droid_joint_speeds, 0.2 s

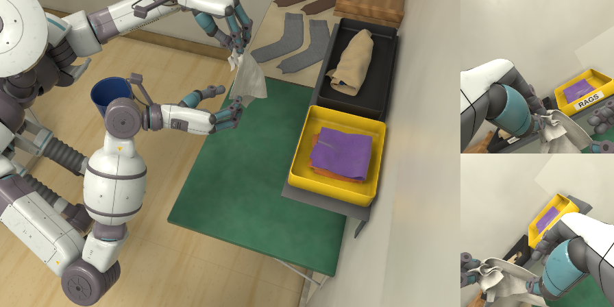R joints 97 22 -34 125 29 -81 123, 739 68 1218, 40 90 -16, 91 -41 -8, 34, tips 21 31 154, 30 85 155, 6 85 154. L joints 136 42 -53 114 51 -99 56, 740 146 1317, 50 1 -86, -86 -2 -50, 0, tips 20 -45 154, 31 -63 155, 6 -62 155. Torso joints 289. Base. Camera 962 -535 1918, -19 53 -83, 95 32 -1

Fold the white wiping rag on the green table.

[0.05, -0.06, -0.13, -0.09, -0.09, 0.05, 0.06, 0.72, 0.000, 0.000, 0.000, 0.000, 0.000, 0.000, 0.000, 0.000, 0.000, 0.00, 0.00, 0.00, 0.00, 0.00, 0.00, 0.00, 1.00, 0.000, 0.000, 0.000, 0.000, 0.000, 0.000, 0.000, 0.000, 0.000, -0.001, 0.000, 0.000, 0.00]
